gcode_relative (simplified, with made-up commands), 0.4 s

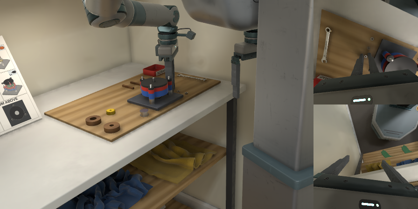R 415 -317 31, 0 0 -100, 0 100 0, 128. L 627 -116 22, 0 0 -100, -77 64 0, 18. Base. Camera -481 466 486, 83 -39 -39, -45 -89 -7

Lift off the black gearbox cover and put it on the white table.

T2 G91 G1 X0.7 Y-0.2 Z20.7 A0.0 B0.0 C0.0 S18.2
